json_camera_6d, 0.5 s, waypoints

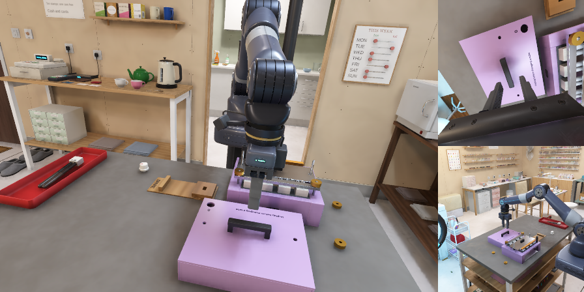R 71 100 491, -6 91 40, 19 -38 90, 38. Base. Camera 1290, 6 -92 -39
{"arm": {"position": [0.071, 0.100, 0.491], "rotation": [-0.979, -0.132, 0.152, 0.192, -0.382, 0.904], "gripper": 0.038}, "base": [0.000, 0.000, 0.000]}

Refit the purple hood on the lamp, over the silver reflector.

{"arm": {"position": [0.068, 0.103, 0.482], "rotation": [-0.979, -0.133, 0.152, 0.192, -0.376, 0.906], "gripper": 0.038}, "base": [0.000, 0.000, 0.000]}
